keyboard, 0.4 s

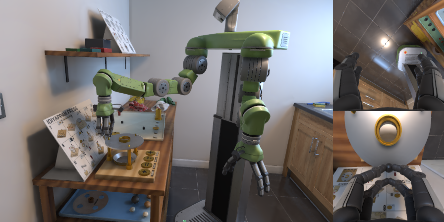R -274 366 912, 0 100 -1, -7 -1 -100, 10, tips 18 -11 145, 18 14 145, -18 4 145, -18 -4 145. L 298 425 653, 0 100 0, -58 0 81, 126, tips 18 74 147, 18 -74 147, -18 -74 147, -18 74 147. Base. Camera 1378, 1 26 97, 100 -4 0

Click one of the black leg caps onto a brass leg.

R> f12 x10 thumb 0 -1 1
